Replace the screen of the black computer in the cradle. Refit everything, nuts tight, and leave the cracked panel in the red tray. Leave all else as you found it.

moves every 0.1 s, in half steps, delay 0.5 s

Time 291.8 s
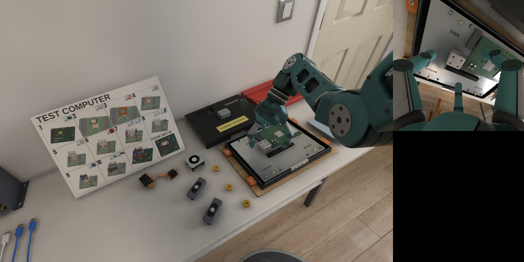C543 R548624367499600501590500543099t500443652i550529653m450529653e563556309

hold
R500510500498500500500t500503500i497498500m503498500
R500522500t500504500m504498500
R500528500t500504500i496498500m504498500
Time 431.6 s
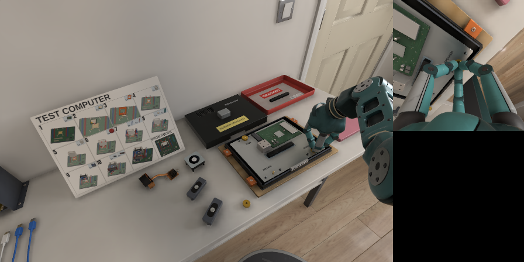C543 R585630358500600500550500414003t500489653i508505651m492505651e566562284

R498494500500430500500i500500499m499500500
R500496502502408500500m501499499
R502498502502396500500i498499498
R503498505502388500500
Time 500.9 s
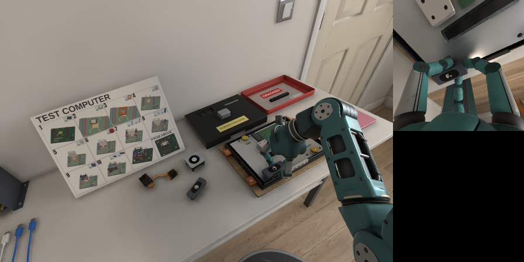C543 R551631341498600501584502446026t500479651i517510650m481511650e562588267

hold
R500496500
hold
hold
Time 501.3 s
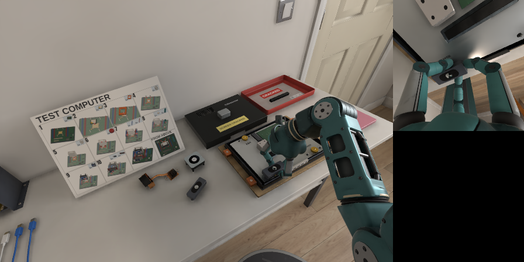C543 R551631341499600500584501446026t500479651i517510650m481511650e562589267

Rt500512495i485491492m516491492
R498494500t500499500i499500500m501500500
Ri501500500m499500500
Rt500499499i501500499
Rt500499499i501500499m499500499
Rt500498499i501501499m499501499
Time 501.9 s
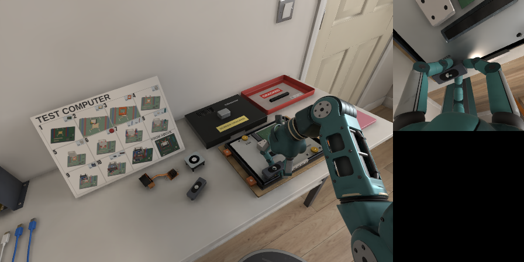C543 R551631341499600500584501446026t500478651i517510650m480511651e562589267

Rt500491501i509505501m492505500
R500498500t500490501i513507501m489506500
R502482498t500492501i510506501m492504501
R500462498t500496501i505503501m497502501
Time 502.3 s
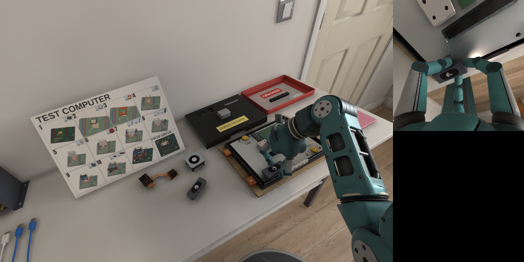C543 R551630341499600500584501446031t500476651i519511651m478513652e562588268

R474452498500494500500
R440454495500486500500t500499500
R414470491500482500500
R398490488498478500500
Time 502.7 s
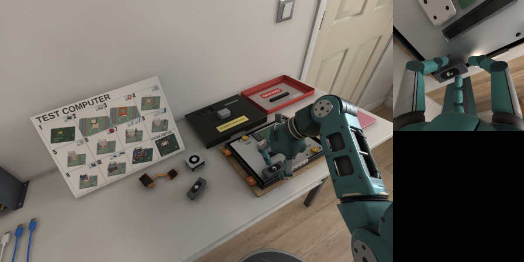C543 R551630341499600500584501446051t500467652i529517652m470517651e562589268

R392500489500476500500
R390502488500476500500
R390502488500476502500
R392502489500476502500
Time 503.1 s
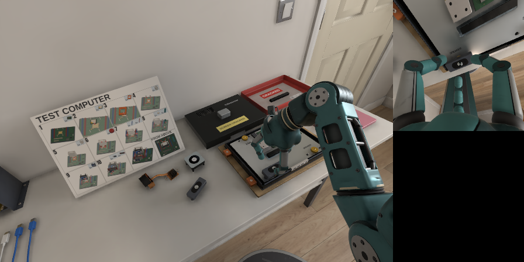C543 R543620340499600500587501451056t500464652i532518652m469518652e563589271

R392502489500478502500
R392502489500478502500
R400514490500478500500
R411530493500480500500
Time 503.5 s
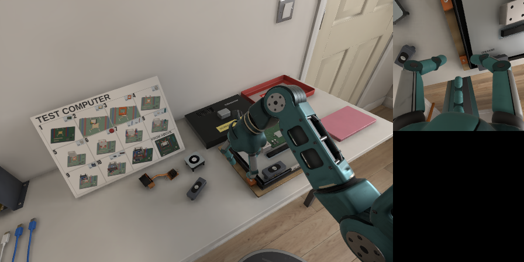C543 R523620338500600500594500465056t500464652i532518652m469518652e564589277

R442544495500488502500
R476546497
R498534500500498502500
hold
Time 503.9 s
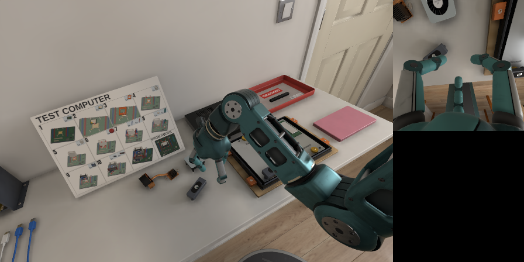C543 R497620335500600500599500483056t500464652i532518652m469518652e556589286

hold
R502500500
hold
hold
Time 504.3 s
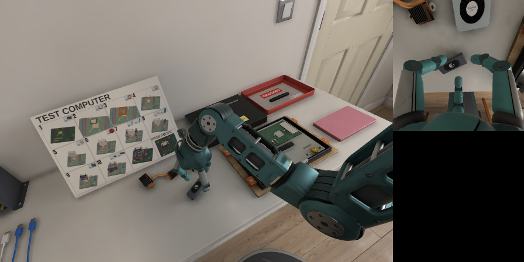C543 R487629334501600500600499490056t500464652i531518652m469518652e551588289

R500512500502502500500t500501500i499499500m501499500
R500526500t500507500i494496500m506496500
R500532498t500511500i490494500m510494500
R500526498t500511500i490494500m510494500
